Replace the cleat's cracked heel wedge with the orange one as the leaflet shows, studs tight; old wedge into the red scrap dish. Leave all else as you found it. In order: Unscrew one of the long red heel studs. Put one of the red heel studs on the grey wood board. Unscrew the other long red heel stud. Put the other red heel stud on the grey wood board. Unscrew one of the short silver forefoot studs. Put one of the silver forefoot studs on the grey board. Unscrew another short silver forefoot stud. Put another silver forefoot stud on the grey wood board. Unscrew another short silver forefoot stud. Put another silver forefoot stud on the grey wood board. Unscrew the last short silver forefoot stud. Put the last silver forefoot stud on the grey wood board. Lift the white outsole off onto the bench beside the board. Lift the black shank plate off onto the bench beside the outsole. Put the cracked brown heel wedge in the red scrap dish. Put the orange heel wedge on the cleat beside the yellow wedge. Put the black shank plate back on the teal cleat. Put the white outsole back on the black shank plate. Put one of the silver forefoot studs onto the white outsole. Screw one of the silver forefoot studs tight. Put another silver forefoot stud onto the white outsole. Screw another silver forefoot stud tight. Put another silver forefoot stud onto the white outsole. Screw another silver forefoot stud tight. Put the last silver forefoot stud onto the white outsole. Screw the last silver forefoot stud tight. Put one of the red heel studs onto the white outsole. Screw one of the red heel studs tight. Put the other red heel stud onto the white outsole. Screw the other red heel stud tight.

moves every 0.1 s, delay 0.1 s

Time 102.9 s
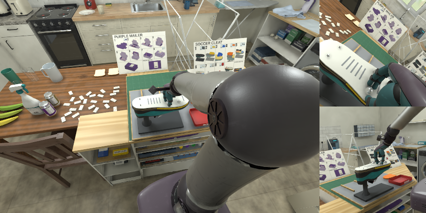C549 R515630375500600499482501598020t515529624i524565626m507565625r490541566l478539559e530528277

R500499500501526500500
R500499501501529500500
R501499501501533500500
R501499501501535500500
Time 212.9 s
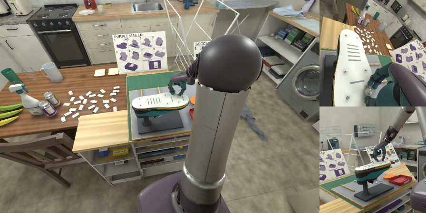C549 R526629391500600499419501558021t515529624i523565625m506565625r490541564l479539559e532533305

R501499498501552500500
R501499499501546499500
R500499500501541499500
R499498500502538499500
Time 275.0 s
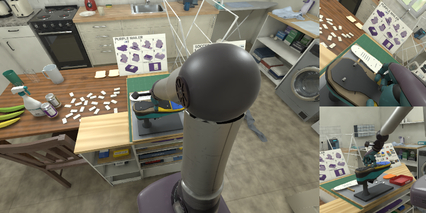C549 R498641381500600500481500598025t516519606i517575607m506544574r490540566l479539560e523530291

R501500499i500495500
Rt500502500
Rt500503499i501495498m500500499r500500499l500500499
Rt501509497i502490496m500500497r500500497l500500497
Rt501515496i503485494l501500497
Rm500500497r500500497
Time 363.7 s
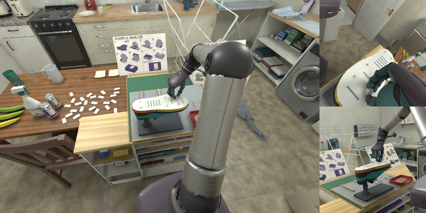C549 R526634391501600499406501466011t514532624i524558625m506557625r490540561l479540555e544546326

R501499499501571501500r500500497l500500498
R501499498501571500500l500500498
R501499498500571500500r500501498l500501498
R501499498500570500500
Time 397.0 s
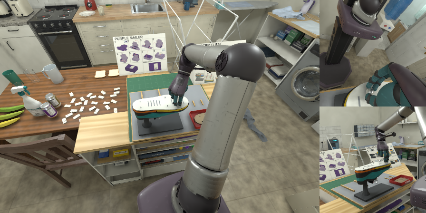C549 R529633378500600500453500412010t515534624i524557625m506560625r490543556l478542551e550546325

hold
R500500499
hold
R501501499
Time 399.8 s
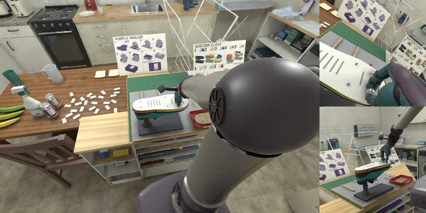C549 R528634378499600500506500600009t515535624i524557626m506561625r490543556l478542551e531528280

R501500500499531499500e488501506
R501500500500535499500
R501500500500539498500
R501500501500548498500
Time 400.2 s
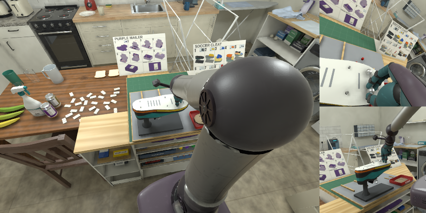C549 R528634378498600499537501593009t515535624i524557626m506562626r490543556l478542551e528529281

R501499501500558498500
R501499501500566498500
R501499500499569498500
R501500500499570498500
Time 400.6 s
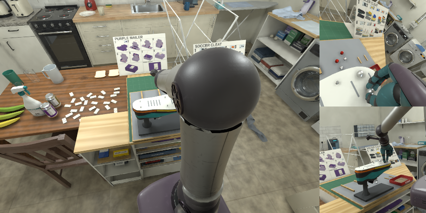C549 R528634379498600501583501555009t515535624i524557626m505561625r490543556l478542551e520530290

R502500499499570499500
R502500499499570500500
R502500499499570500500
R502500499499570500500
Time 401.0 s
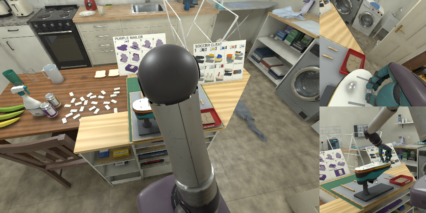C549 R529634379500600501598500480009t515535624i524557626m506561625r490543556l478542551e507537305

R501500499499567500500
R501499499499548500500
hold
R500499499500510501500
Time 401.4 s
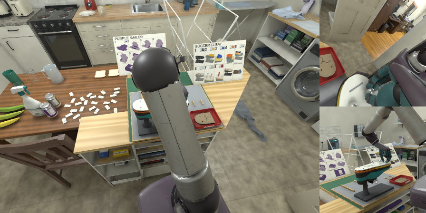C549 R529634378501600500559500419009t516534624i524557626m505560625r490543556l478542551e503546319

hold
hold
hold
R499499498t500505498i500498499m500496498
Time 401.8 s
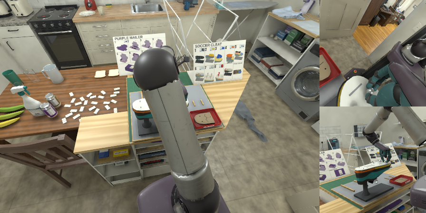C549 R529634379500600500551500414009t516534624i524557626m506560625r490543556l478542551e503547321

R499498497500498500500t500499500i500499500m500499500
R499498497500494500500t500498500i500502500m500502500
R499498497500486500500t500496500i500504500m500505500
R500499498500468500500t499495500i500508500m500506500r500499502l500499501
R500499498500450500500i499508499m500503500r500500504l501497503
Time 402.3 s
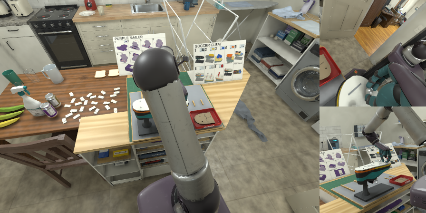C549 R529633378500600500556500417014t516532624i524559626m506562625r490543556l478542551e503546319

R501499499500437500500t499498500i499505499m501500500r500499504l501498505
R501499499500431500500i499501500r500497504l500499503
R501499499500429500500t500501500r500497504l500500502
R500500499500429500500r500499504l500500502
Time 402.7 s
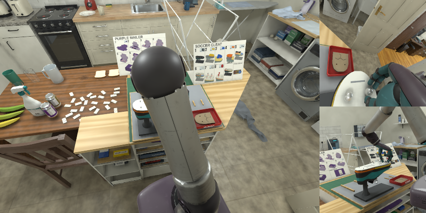C549 R529633378500600500593500463023t515528624i524566625m506565625r490542561l479539555e505539308

R500500500501428500500i500499500r500501503
R499500500501428500500r500500502
R500499499501428500500r500500502l501500502
R500499498501431499500
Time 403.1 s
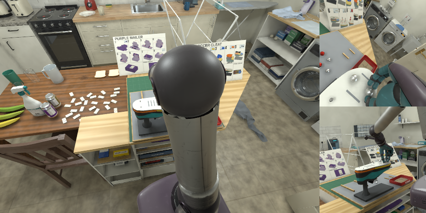C549 R529633378499600499591501541021t515529624i523565626m507565625r490541565l478539557e516531293

R500499498501442499500
R500499498501455500500l500500501
R500499499501465500500l500500501
R501499500501470500500
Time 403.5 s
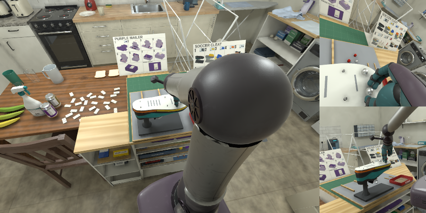C549 R528634378500600499541501591021t515529624i523565626m507565625r490540566l479539559e527529282

R501499500501472500500
R501499500501473500500
R502499500501475500500e509500499
R502499500501476500500
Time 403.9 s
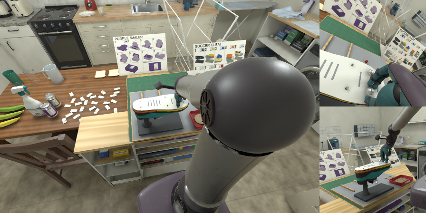C549 R528634378500600499514501599021t515529624i523565626m507565625r490540566l479539559e529528280

R502499500501476500500
R501498500501475500500
R500499500500475501500e509500507
R500499500500469501500
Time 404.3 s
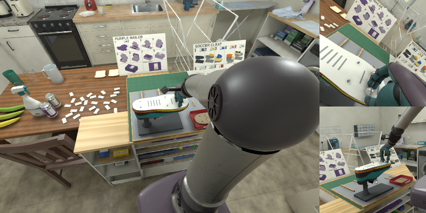C549 R529634378501600499488501599021t515529624i523565626m507565625r490540566l479539559e531528281

R500499500500461501500
R500499500501453501500e521504525
R500498501501445501500
R501498500501438501500
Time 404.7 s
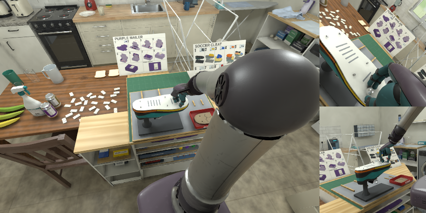C549 R528634378501600499451501587021t515529624i523565626m507565625r490540566l479539559e535529286

R502499500501433501500
R502500499500430501500
R502500499500429501500
R502501498499429500500
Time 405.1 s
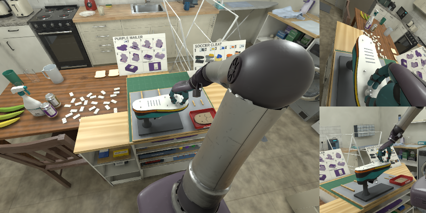C549 R528633378500600500406500533021t515529624i523565626m507565625r490540566l479539559e545533300

R502501498499429500500
R502501499499429499500
R502500499499429499500
R501500499500433499500
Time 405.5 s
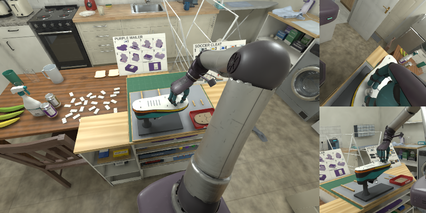C549 R528633378499600501410500456021t515529624i523565626m507565625r490540566l479539559e551541316

R501500499499451499500
hold
hold
hold
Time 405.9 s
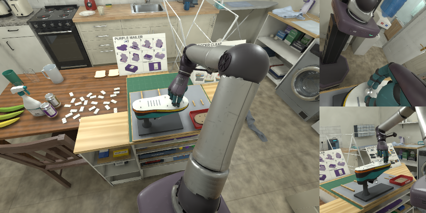C549 R528633378499600500451500413021t515529624i523565626m507565625r490540566l479539559e551546324

hold
hold
R500500499t500505500i500494500m500495500
R499501499
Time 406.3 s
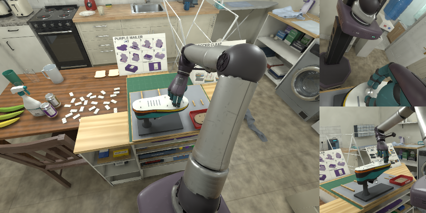C549 R528633378500600500453500412021t515529624i523565626m507565625r490540566l479539559e550547325

Rt500505500i500494500m500495500
Rt500499500i500494500m500495500
R500500499t500499500i500499500m500495500
R500500499501502500500t500502499i500498499m500499499
R501500500501507500500t500508498i499497498m500499499r500500499
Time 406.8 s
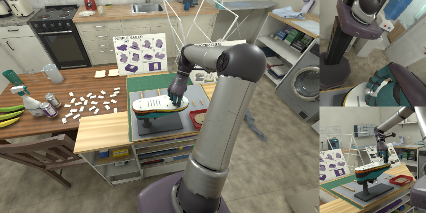C549 R528634378500600499453500412013t515530625i524559626m507558626r490540566l479539559e550547325

R501500499500514500500t501513497i499494498m499498498r500500497l500500497
R501499499500532500500t501510498l501500497
R500499499500549500500r500500497
R500499499500562500500m500497499r500500497l501501498
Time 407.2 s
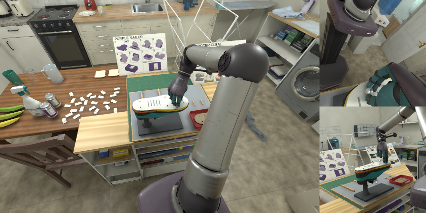C549 R528634378500600500441500419010t514533624i524559626m506558625r490540564l479539557e551546323

R500499499500568500500l500500498
R501499499501570501500t503511497i499494498m500497499r500500497l500500498
R501499499501571501500t503512496m500496498r500500497l500500498
R501499499501571500500i498493498l500501498
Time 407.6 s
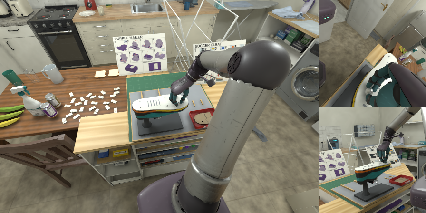C549 R528634378501600500402501478010t514533625i524558626m506558625r490540561l479539555e551539312

R500499498500571500500r500501497l500501498
R500499498501570500500l500501498
R501499498501569500500
R501499498501559500500t504512497r499501499l500501499
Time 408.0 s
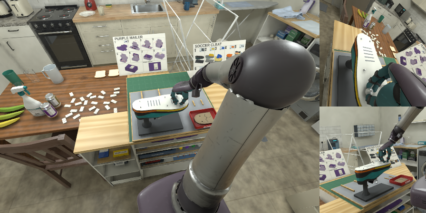C549 R528634378500600499416501554010t514533624i524558626m506557625r490541557l479541552e543531296

R501499498501549500500
R500500498501541500500
R500500498501536499500r500502499
R500499498501531499500
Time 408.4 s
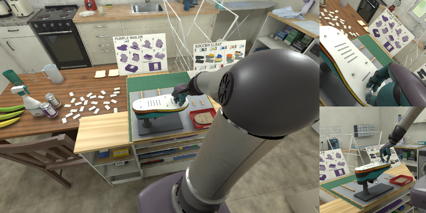C549 R529634378500600499462501593010t515533624i524559626m506558625r490542557l478541551e535529284

R499499499501527499500
R499499499500525500500i498491497
R499499499500524500500e491499497
R499500499500523500500
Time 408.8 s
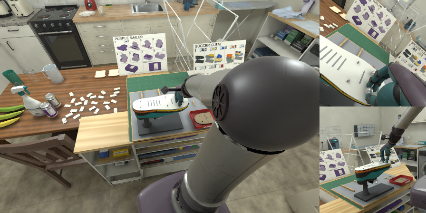C549 R529634378500600500495500600010t515534624i524559626m506558625r490543556l478542551e532528281

R499500499500524499500
R500500499500528499500
R500499499500532499500e488501505
R500499499501535499500
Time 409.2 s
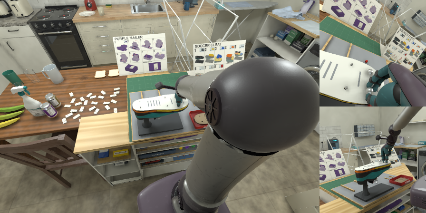C549 R528634378499600499522501597010t515534624i524559626m506558625r490543556l478542551e530528281

R500499499501540498500
R500499500500550498500
R500499500500560498500
R500499500500566498500
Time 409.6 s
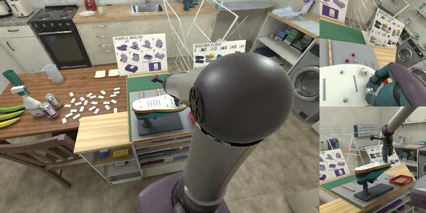C549 R528634378499600500561501579010t515534624i524559626m506558625r490543556l478542551e525529284

R500499499500569498500
R500499499499570499500
R500499499499571499500
R500499499499571500500
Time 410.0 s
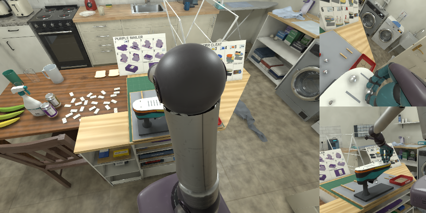C549 R529634378499600501599501515010t515533625i524559626m506558625r490543556l478542551e514533298

R500499499499571500500
R500499499499570500500
R500499500498563500500m500497499
R500499500498544500500
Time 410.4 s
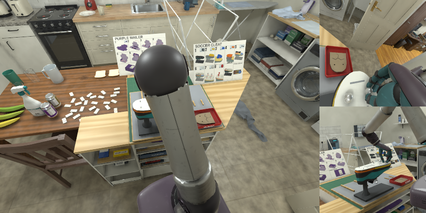C549 R529634378500600502580501440010t515533625i524559626m506557625r490543556l478542551e505542313

hold
hold
hold
hold
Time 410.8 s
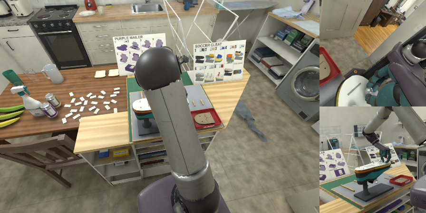C549 R528634378500600500552500415010t515533625i524559626m506558625r490543556l478542551e504546320

R501498499t502511497m500497499
R501498499500499500500t501505499i499496499m500499500
R501498499500494500500t500499500i500501500m500501500
R501498499500486500500t500497500i500503500m500503500
R501498499500469500500t500496500i500504500m500505500
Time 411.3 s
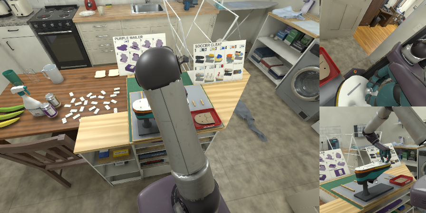C549 R528634378500600500554500416013t515532625i524560626m506559625r490543556l478542551e504546319

R501499499500451500500t500495500i500506500m500506500r500499502l500499502
R501499499500438500500t500498500i500504500m500504500r500498506l500499503
R500499499500432500500i500502499r500499504l501497504
R500499499500429500500r500498506l501499505
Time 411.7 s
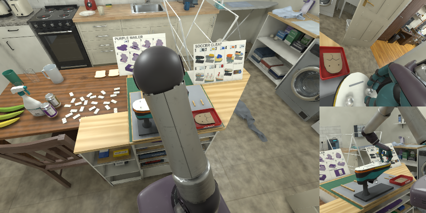C549 R529633378500600500584500446022t515528625i524565626m506564625r490542558l478541553e505541312

R500499499500429500500r500499505
R500500499500429500500l500500503
R500500499501429500500
R500500499501428500500r500500501l500500502
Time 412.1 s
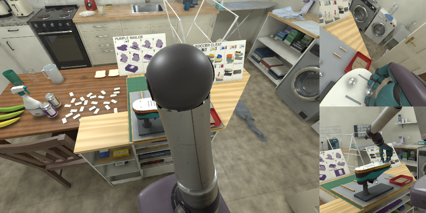C549 R529633378500600499598501522022t515528625i524565625m506565625r490540565l479539558e514533297

R500499498501431500500
R499499498501442500500
R500499498501455500500
R500499499501465500500
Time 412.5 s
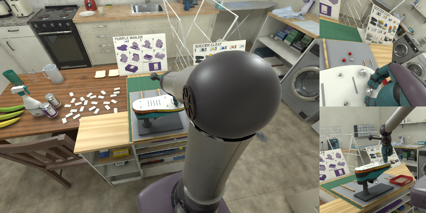C549 R528634378500600499556501583022t515528625i524565625m506565625r490540566l478539560e525529284

R501499500501470500500
R501499500501472500500
R502499500501474500500
R502499500501475500500e509500499
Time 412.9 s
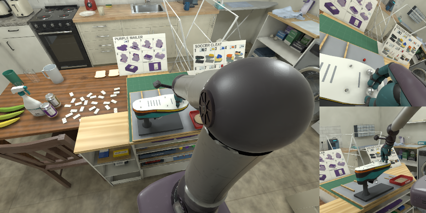C549 R528634378500600499521501598022t515528625i524565625m506565625r490540566l478539560e529528280

R502499500501476500500
R502499500501475500500
R501499500501475500500
R500499500501475500500e509500507
